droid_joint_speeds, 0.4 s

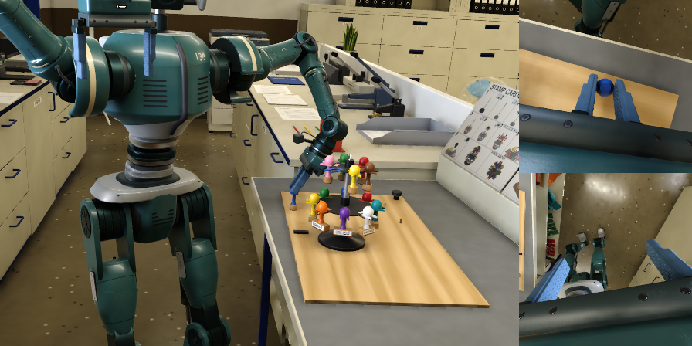R joints -22 135 48 97 -46 99 -142, 388 -269 480, 0 0 -100, 0 -100 0, 110. L joints 61 112 -106 123 107 -61 -124, 127 392 77, -25 -43 -87, -86 50 0, 24. Torso joints 481. Base. Camera 1334 -678 621, -75 58 -30, 60 80 5

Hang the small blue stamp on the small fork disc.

[0.00, -0.01, 0.00, 0.00, 0.00, 0.00, 0.00, 0.00, 0.02, 0.10, 0.12, 0.07, 0.06, -0.11, 0.06, 1.00, 0.000, 0.000, 0.000, 0.000]
